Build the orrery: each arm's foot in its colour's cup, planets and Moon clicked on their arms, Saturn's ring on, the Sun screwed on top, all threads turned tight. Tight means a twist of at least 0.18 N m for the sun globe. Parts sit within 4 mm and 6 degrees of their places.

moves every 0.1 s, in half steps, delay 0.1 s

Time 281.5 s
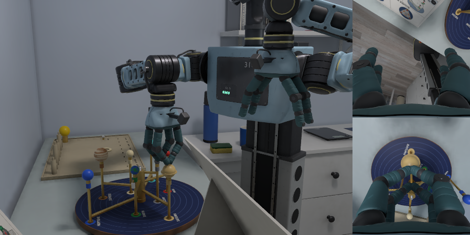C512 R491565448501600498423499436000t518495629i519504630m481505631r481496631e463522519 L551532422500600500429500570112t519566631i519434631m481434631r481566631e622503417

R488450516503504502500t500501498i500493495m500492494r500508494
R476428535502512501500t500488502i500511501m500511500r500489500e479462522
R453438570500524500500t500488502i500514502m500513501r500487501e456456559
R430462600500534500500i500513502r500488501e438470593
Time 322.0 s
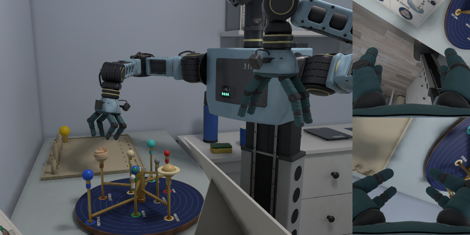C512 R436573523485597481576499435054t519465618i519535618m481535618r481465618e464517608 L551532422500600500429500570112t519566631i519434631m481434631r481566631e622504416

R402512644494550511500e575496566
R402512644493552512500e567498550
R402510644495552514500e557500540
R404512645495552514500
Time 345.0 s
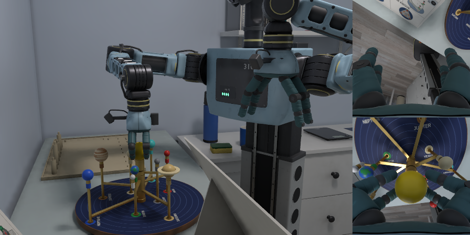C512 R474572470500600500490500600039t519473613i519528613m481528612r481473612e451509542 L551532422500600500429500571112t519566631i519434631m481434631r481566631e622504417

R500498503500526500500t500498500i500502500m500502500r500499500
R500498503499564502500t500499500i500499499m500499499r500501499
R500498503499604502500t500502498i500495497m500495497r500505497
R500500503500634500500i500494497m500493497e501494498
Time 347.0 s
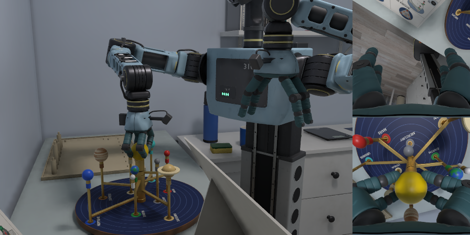C512 R474572469500600500474500403028t519478609i519522610m481522610r481478610e452503541 L551532422500600500429500570112t519566631i519434631m481434631r481566631e622504417

R500498503500652500500
R502498504499652502500e504486498
R502498504500652500500
R502498504500654500500e506482495
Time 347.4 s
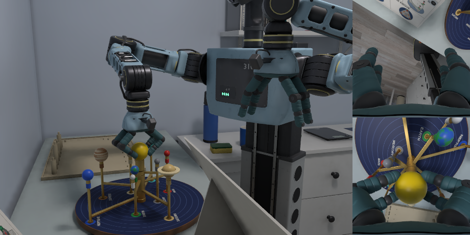C512 R474573469500600500410500457028t519478609i519522610m481522609r481478610e452501541 L551532422500600500429500571112t519566631i519434631m481434631r481566631e622504417

R502498504500654500500
R502498504500654500500
R502498504500646500500e508484493
R502498504500606500500
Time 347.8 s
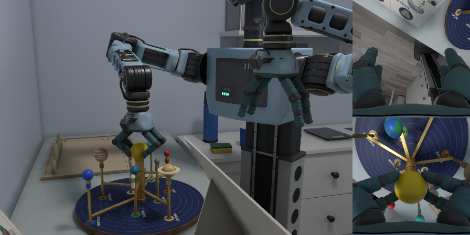C512 R474573469500600500408500540028t519478609i519522610m481522609r481478610e453499541 L551532422500600500429500571112t519566631i519434631m481434631r481566631e622504417

hold
hold
hold
R502498501500502500500
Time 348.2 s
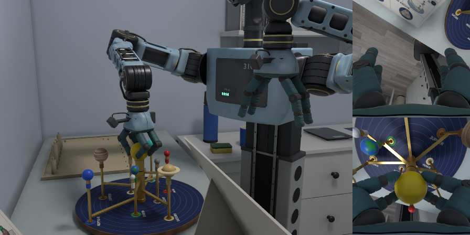C512 R474573469500600500436500577028t519478609i519522610m481522609r481478610e454497541 L551532422500600500429500570112t519566631i519434631m481434631r481566631e622504417

hold
hold
Rt500502499i500495498m500494497r500507497
R503498502500496500500t500501499i500498499m500497498r500503498
R503498502500488500500t500501500i500499500m500499500r500500499
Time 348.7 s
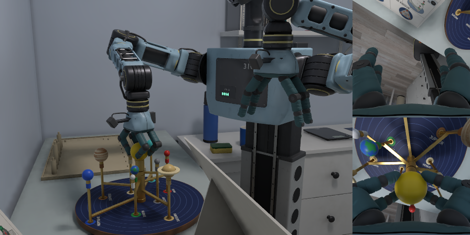C512 R474573469500600500436500577028t519478609i519522610m481522609r481478610e454497541 L551532422500600500429500571112t519566631i519434631m481434631r481566631e622504417

R502498504500460500500t500498500i500502500m500502500r500498500
R500498503499418502500t500497501i500503500m500503501r500497501
R500498503499380502500t500494503i500507503m500506503r500494503e497512498
R500498503499356502500t500494504m500506503r500495503
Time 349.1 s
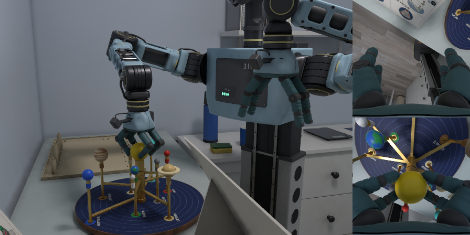C512 R474572469500600500418500557033t519475610i519525610m481525610r481475610e453498541 L551532422500600500429500571112t519566631i519434631m481434631r481566631e622504417

R500498503500348500500m500504502r500497502
R500500503500346500500t500499501i500501501m500501501e496516499
R500500503500346500500
R502500501500346500500t500501499
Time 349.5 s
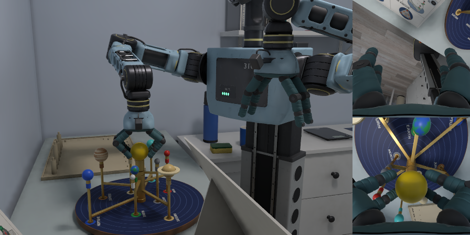C512 R474572469500600500403500477042t519471613i519529613m481528613r481471613e452500541 L551532422500600500429500570112t519566631i519434631m481434631r481566631e622504417

R500498503500346500500e497514500
R500498503500346500500
R500500503500346500500
R500500503500346500500e497512500
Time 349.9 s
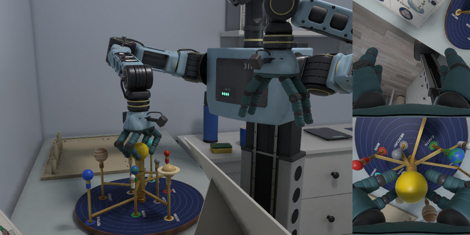C512 R474572469500600500454500411041t519472613i519529613m481529613r481471613e452502542 L551532422500600500429500570112t519566631i519434631m481434631r481566631e622504417

R500500503500346500500
R500500503500346500500
R500498503500346500500e500508497
R502498501500346500500
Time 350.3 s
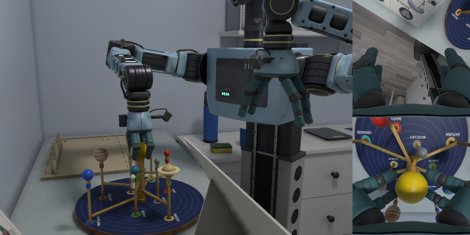C512 R474572469500600500538500408041t519472613i519529613m481528613r481471613e451505542 L551532422500600500429500571112t519566631i519434631m481434631r481566631e622504417

R500500503500346500500
R500500503500346500500e500508497
R500500503500346500500
R500498503500346500500
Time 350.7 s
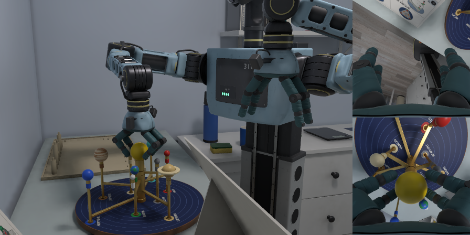C512 R474572469500600500595500469041t519472613i519529613m481528613r481471613e451506542 L551532422500600500429500570112t519566631i519434631m481434631r481566631e622504417

R500498503500346500500e500508497
R500500503500346500500
R500498503499346502500
R500498503499346502500e500508497
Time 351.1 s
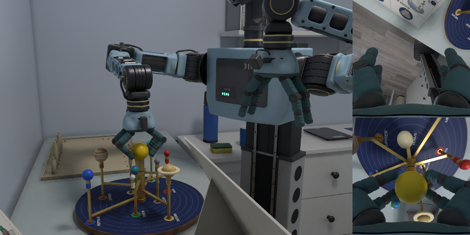C512 R474572470500600500585500552041t519472613i519529613m481528613r481471613e451507542 L551532422500600500429500571112t519566631i519434631m481434631r481566631e622504417

R500498503500346500500
R500500503500346500500e501504496
R502500501500372500500
R502500501498418499500
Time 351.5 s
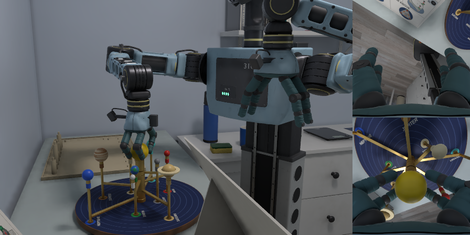C512 R474572470500600500516500599041t519472613i519529613m481528613r481471613e451509542 L551532422500600500429500571112t519566631i519434631m481434631r481566631e622504417

hold
R500498503
hold
hold
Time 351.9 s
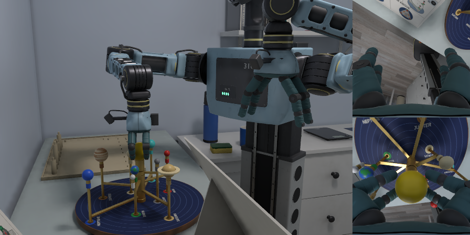C512 R474572469500600500491500600041t519472613i519529613m481528613r481471613e450509542 L551532422500600500429500571112t519566631i519434631m481434631r481566631e622504417

R500500503500504500500t500503497i500497497m500497497r500503497
R500500503500506500500t500509496i500491496m500491496r500509496
R500500503500514500500t500509497r500509497
R500498503500526500500t500500499i500499500m500499500r500501500
R500498503500564500500t500500499i500497498m500498499r500501499
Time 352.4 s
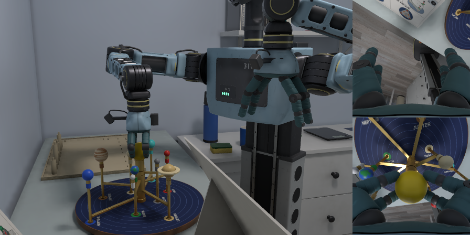C512 R474573469500600500494500600031t519477610i519524611m481523610r481477610e450509542 L551532422500600500429500570112t519566631i519434631m481434631r481566631e622504417

R500498503499604502500t500502498i500494497m500495497r500504497e502492497
R500500503500634500500t500504498m500493497r500506497
R502498501500646500500t500504498i500493497m500493497r500507497
R502498501500652500500t500504498i500492496m500493496r500507496e502490497
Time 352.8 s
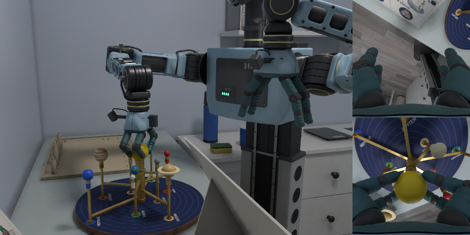C512 R474573470500600500540500592030t519477609i519523610m481523610r481477610e450509542 L551532422500600500429500570112t519566631i519434631m481434631r481566631e622504417

R500498503502652501500m500492496r500508496
R500498503502654501500t500504498
R500498503500654500500e502490497
R500498503500654500500
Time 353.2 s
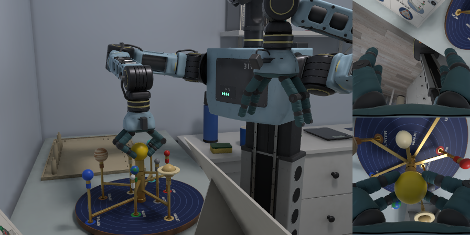C512 R474573469500600500595500531029t519477609i519523610m481522610r481478609e451507542 L551532422500600500429500571112t519566631i519434631m481434631r481566631e622504417

R500498503500654500500
R500498503500652500500e504490495
R500498503500652500500
R500498503500652500500
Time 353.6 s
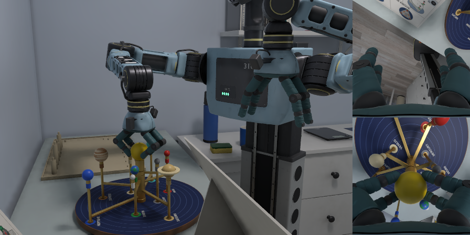C512 R474573469500600500585500448029t519477609i519523610m481522610r481478609e451506542 L551533422500600500429500571112t519566631i519434631m481434631r481566631e622504417

R499498504500654500500e503486500
R499498504500654500500
R500498503500654500500
R500498503499654502500e503488500
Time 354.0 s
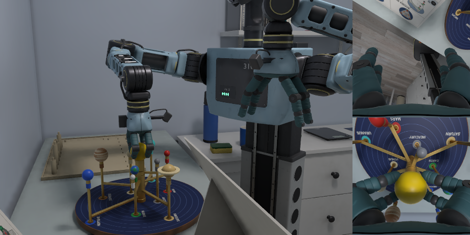C512 R474573469500600501506501400029t519477609i519523610m481522610r481478609e452504541 L551532422500600500429500571112t519566631i519434631m481434631r481566631e622504417

R502498504499654502500
R502498504500652500500
R502498504500652500500e503488500
R502498504500652500500
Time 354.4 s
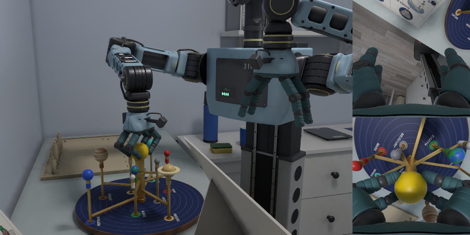C512 R474573469500600500436500423029t519478609i519523610m481522610r481478609e452502541 L551532422500600500429500571112t519566631i519434631m481434631r481566631e622504417

R502498504499654502500e505482496
R502498504499654502500
R502498504499654502500e507480498
R503498502500652500500
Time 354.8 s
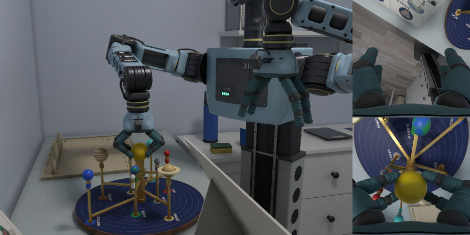C512 R474573469500600500400500498029t519477609i519523610m481522610r481478609e453500541 L551532422500600500429500571112t519566631i519434631m481434631r481566631e622504417

R503498502500644500500
R503498502500606500500
hold
R502498501499524502500
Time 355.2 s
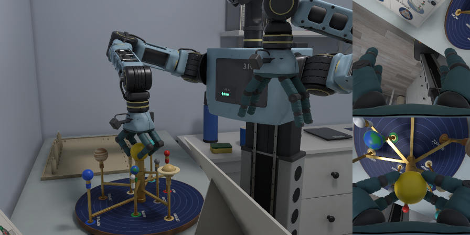C512 R474573470500600500429500570029t519477609i519523610m481522610r481478609e453498541 L551532422500600500429500571112t519566631i519434631m481434631r481566631e622504417

hold
hold
hold
hold
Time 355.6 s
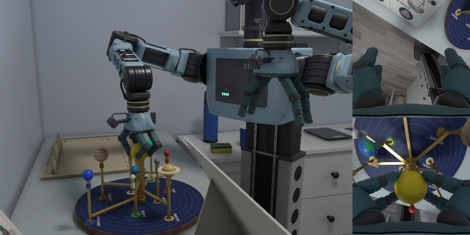C512 R474573470500600500437500577029t519478609i519523610m481522610r481478609e453498541 L551532422500600500429500571112t519566631i519434631m481434631r481566631e622504417

R502498501500492500500t500502499i500496498m500496498r500504498
R502498501500478500500t500499500i500499500m500499500r500501500
R502498501500438500500t500498500i500502500m500502500r500498500e500502497
R502498501500396500500t500497502i500503501m500503501r500497501
R502498501500366500500t500495504i500506503m500506503r500494503
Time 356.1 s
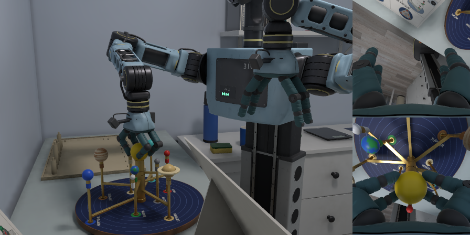C512 R474573469500600500428500569031t519476609i519524610m481523610r481477610e453498541 L551532422500600500429500571112t519566631i519434631m481434631r481566631e622504417

R500500503500352500500t500494504m500506503r500494503e495514504
R500498503500348500500t500496503i500503502m500503502r500496502
R499500504500346500500t500499501r500499501
R500498503500346500500e496514502
